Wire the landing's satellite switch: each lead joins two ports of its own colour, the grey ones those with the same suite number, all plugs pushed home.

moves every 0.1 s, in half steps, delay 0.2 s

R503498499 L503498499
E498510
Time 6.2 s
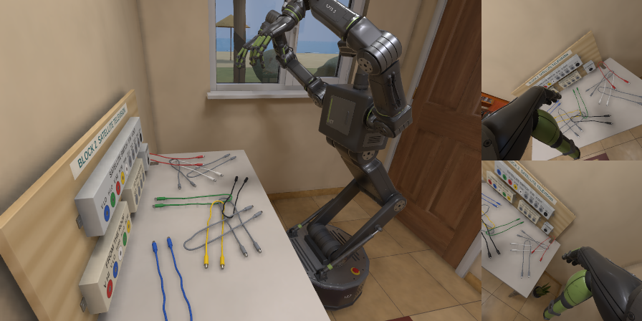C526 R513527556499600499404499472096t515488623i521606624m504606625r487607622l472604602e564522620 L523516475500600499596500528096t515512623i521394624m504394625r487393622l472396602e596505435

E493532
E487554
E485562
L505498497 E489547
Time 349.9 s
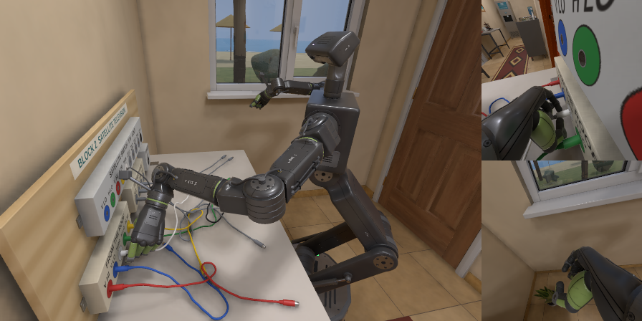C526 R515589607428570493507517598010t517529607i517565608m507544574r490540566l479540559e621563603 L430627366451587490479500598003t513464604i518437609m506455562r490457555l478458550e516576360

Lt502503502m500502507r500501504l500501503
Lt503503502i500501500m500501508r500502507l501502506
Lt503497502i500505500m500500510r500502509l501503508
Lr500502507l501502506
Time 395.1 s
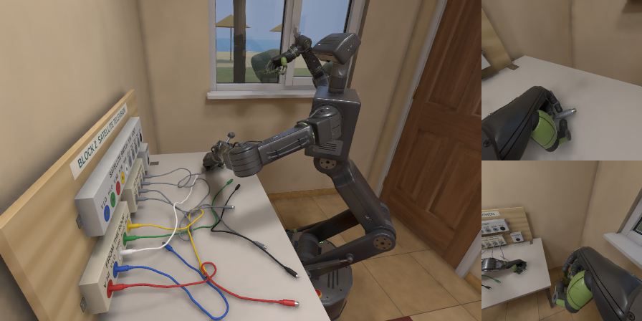C526 R545539581476582448409500542010t517529607i517565608m507544574r490540566l479540559e623552631 L475642518524586544588500452004t518467606i519440608m506456574r490459566l478460560e505580413

Lt499503500i499500500
Lt500494497i501507497m500500499r500500499l500500499
Lt501487493i503513492m500500497r500500497l500500497
Lt502482491i504517490l501500497
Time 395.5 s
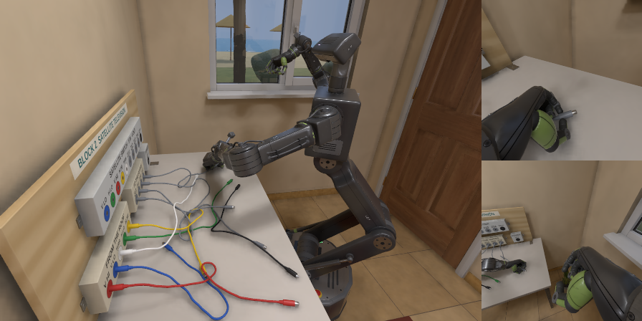C526 R545539581476582448409500542010t517529607i517565608m507544574r490540566l479540559e623552631 L475642518524586544588500452003t518467606i518442607m506456574r490459566l478460560e505580413

Lt502483491m500500497r500500497
Lm500500497r500500497l501499498
Li503516490m500500497l501500498
Lm500500497r500500497l500500498
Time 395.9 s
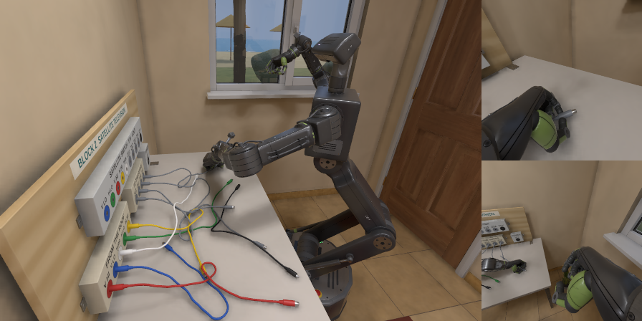C526 R545539581476582448409500542010t517529607i517565608m507544574r490540566l479540559e623552631 L475642518524586544588500452000t518465606i519443607m506456570r490460562l479460556e505580413

Lt502483490i504517490m500500497l500500498
Lm500500497r500499497l500500498
L501486496
L499460494500496500500m500500497r500499498l500499498e499476492
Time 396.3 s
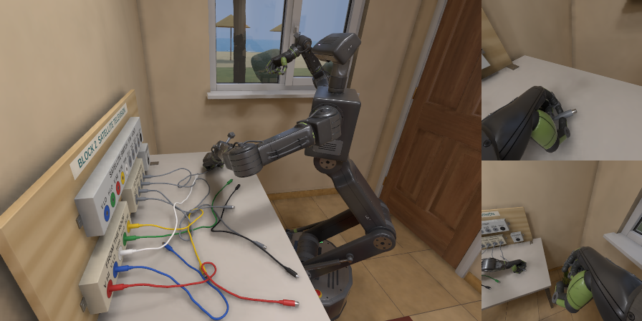C526 R545539581476582448409500542010t517529607i517565608m507544574r490540566l479540559e623552631 L475642518524586544588500452000t519464606i519443607m506456566r490460559l479460554e505580413

L493436484498482498500t501485491i503515491r500499498e503470484
L489430470497464493500t500489494i502511494m500499498l500499498e508474479
L485430461497454491500t500492496i502509496m500499498r500499498
L482434456499450492500t500490494i502511494r499499499l500499499
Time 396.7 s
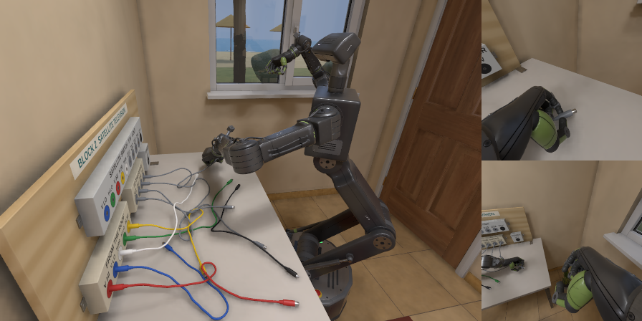C526 R545539581476582448409500542010t517529607i517565608m507544574r490540566l479540559e623552631 L473631515519587546594498465000t518465606i519443608m506456563r490458557l478459552e506575410

L478440451499448492500t501487493i503513493m500499500
L477446447499448492500t502485491i503514491
L474452442500448490500t502484490i503515490r500499500
L473458438502448490500t502482489i504517489
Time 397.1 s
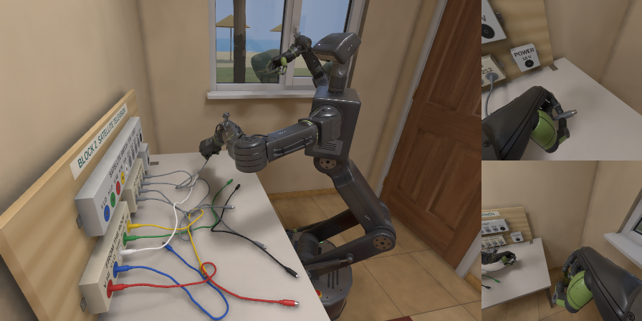C526 R545539581476582448409500542010t517529607i517565608m507544574r490540566l479540559e623552631 L467618505505586551600491504001t518465606i518444608m506455562r490458556l478458551e508571406

L471462438501450492500
L469466435501448492500e506482487
L469468433504448491500t502484491i504515491e506478489
L469468433503450492500t501488494i502511494m500500499
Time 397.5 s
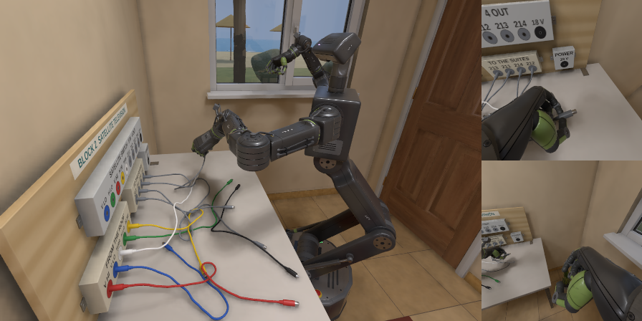C526 R545539581476582448409500542010t517529607i517565608m507544574r490540566l479540559e623552631 L460610491491585552589484542001t518465606i519444608m506455563r490457556l478458551e510567403

L469466435505450493500t501492496i502508496
L469466435505448493500
L467466433507448495500
L467466435507448495500t501491495i501509495m500500501
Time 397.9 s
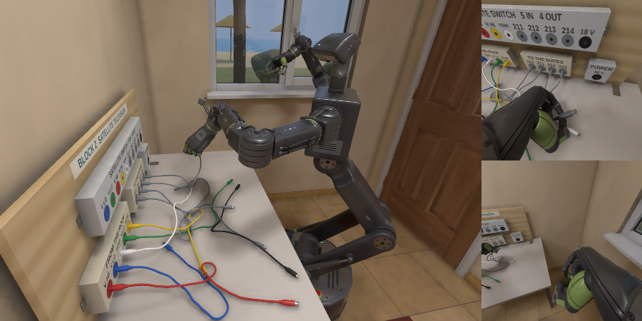C526 R545539581476582448409500542010t517529607i517565608m507544574r490540566l479540559e623552631 L452603476476584548565477573001t518465606i519443608m506455562r490457556l478458551e511564401

L469468435507448495500t501492496
L469468435507448495500e497482506
L467466435509448497500i501508496
L467466435508448499500
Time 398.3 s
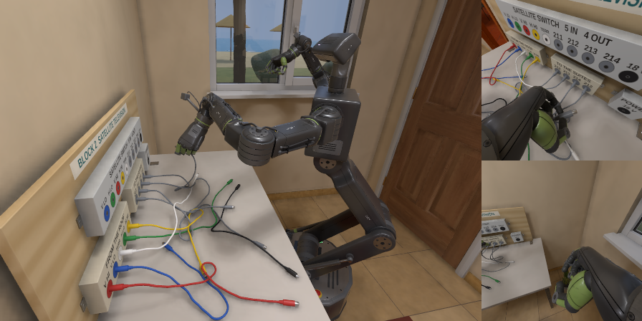C526 R545539581476582448409500542010t517529607i517565608m507544574r490540566l479540559e623552631 L444596461461583541531470590001t518465606i519444608m506455563r490457556l478458551e511562401

L465470435506450499500
L460472438508454499500
L454482449506462501500
L448494462504474501500
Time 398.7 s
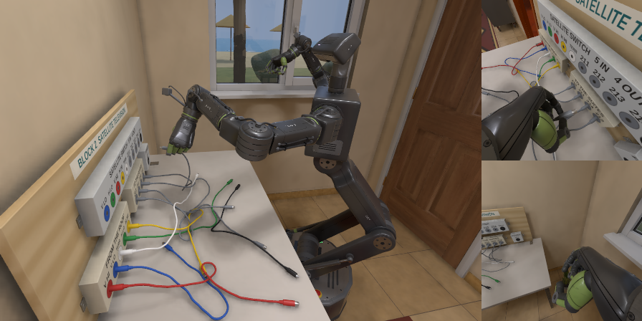C526 R545539581476582448409500542010t517529607i517565608m507544574r490540566l479540559e623552631 L433588445447581527491463593001t518465606i518443608m506455563r490457556l478458551e509560404

L448504474502488500500t501490495i502510494
L452510483500496502500i502509494
L469508490t501489494i502511493
L489500496t501491496i502509495
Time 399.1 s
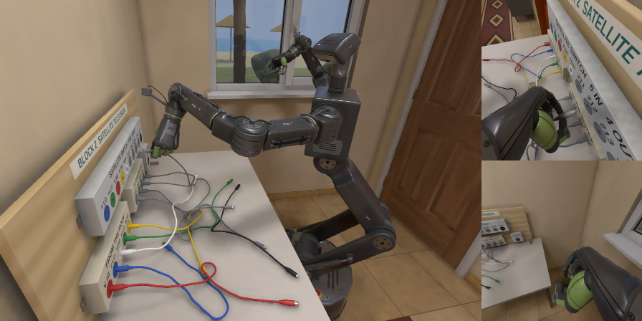C526 R545539581476582448409500542010t517529607i517565608m507544574r490540566l479540559e623552631 L423590440445580524483462591001t518465606i519444608m506455563r490457556l478458551e505560410

Lt501492496i502508496
hold
L504498501
hold
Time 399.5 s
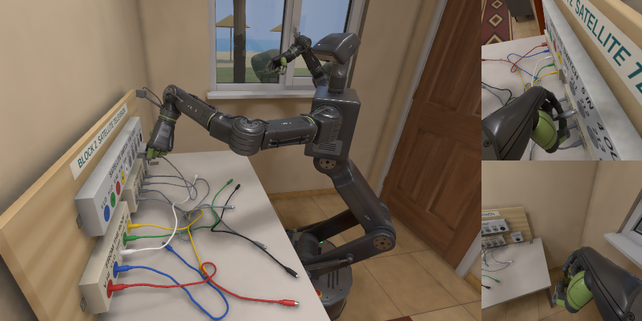C526 R545539581476582448409500542010t517529607i517565608m507544574r490540566l479540559e623552631 L421590440445580523484462591001t519465606i520444608m506455563r490457556l478458551e505560410

hold
hold
hold
hold
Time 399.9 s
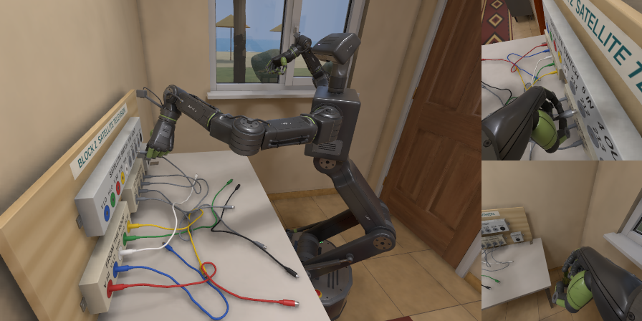C526 R545539581476582448409500542010t517529607i517565608m507544574r490540566l479540559e623552631 L421590440445580523484462591001t519465606i520444608m506455563r490457556l478458551e505560410

hold
hold
hold
hold
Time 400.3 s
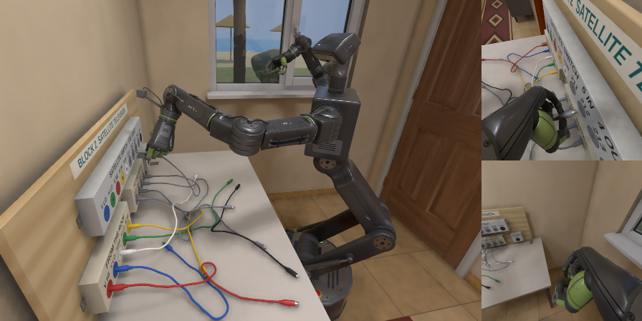C526 R545539581476582448409500542010t517529607i517565608m507544574r490540566l479540559e623552631 L421590440445580523484462591001t519465606i520444608m506455563r490457556l478458551e505560410

hold
hold
hold
L496500497501500494500
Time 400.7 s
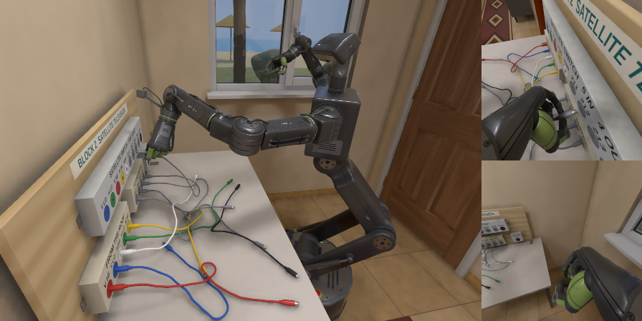C526 R545539581476582448409500542010t517529607i517565608m507544574r490540566l479540559e623552631 L421590440445580523484462591001t519465606i520444608m506455563r490457556l478458551e505560410

L492504497502502490500
L491504496502502490500
L492502497501500494500
L494500497
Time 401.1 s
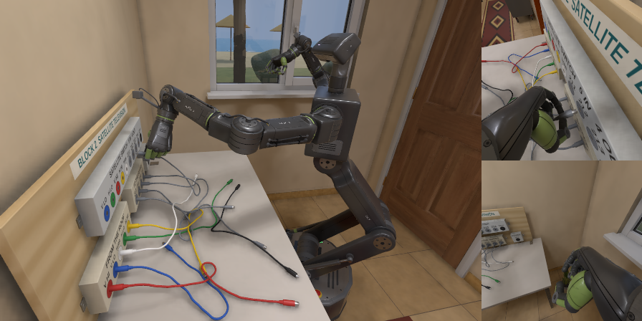C526 R545539581476582448409500542010t517529607i517565608m507544574r490540566l479540559e623552631 L420592440450583524482462591001t519465606i520444608m506455563r490457556l478458551e503559413

L494498497
L494496497
L494494497
L494492497500500500500t502491496i501509494
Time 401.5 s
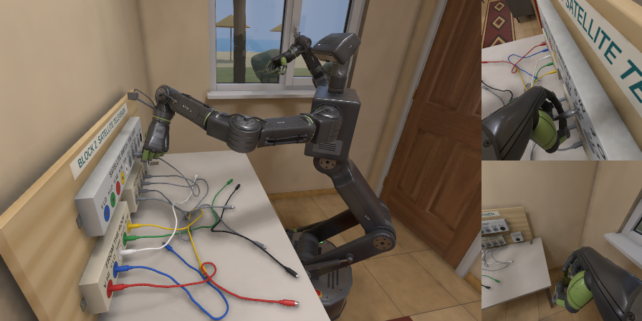C526 R545539581476582448409500542010t517529607i517565608m507544574r490540566l479540559e623552631 L418592439450583524482462591001t518465606i520443608m506455563r490457556l478458551e503559415

L494490497t502489495i501511493
L496492499t503487494i501513492
Lt503485492i502514491
Lt504484491i503516490
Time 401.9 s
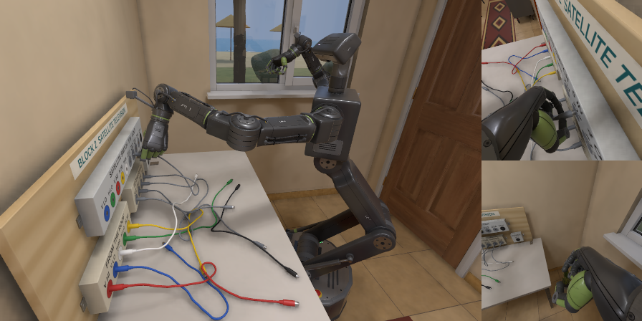C526 R545539581476582448409500542010t517529607i517565608m507544574r490540566l479540559e623552631 L418591439451583524481462591001t518465606i519444608m506455563r490457556l478458551e502559415

Lt504482490i503517488
Li504517489
hold
hold
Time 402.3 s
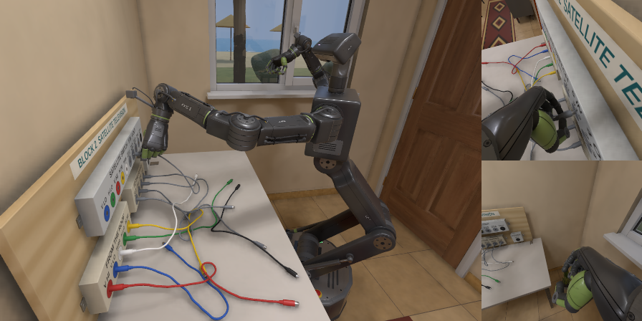C526 R545539581476582448409500542010t517529607i517565608m507544574r490540566l479540559e623552631 L418591439451583524482462591001t518465606i519444608m506455563r490457556l478458551e502559416

hold
L496496497499496506500t505475483i506523482
L495494495498494512500t505470477i507527476e501496494
L491494496498496510500i508528475
L487494496499496506500
L485494495t506471477i508529474
